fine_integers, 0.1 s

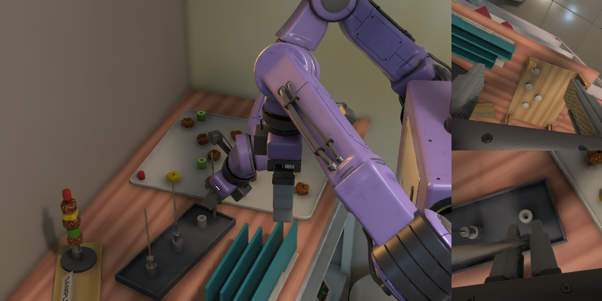R 509 -198 99, 45 -31 -84, -56 -83 1, 14. L 342 165 402, 0 0 -100, 0 100 0, 94. Base. Camera 313 1070 1089, 11 -82 -56, -99 -11 -3
50906,-19751,9870,27306,-8419,8062,1424,34207,16509,40223,-18,31415,-6,9400,0,0,0

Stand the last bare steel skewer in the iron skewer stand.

51338,-19813,9748,27412,-8132,8185,25,34187,16468,40229,-23,31418,-1,9400,-5,0,0
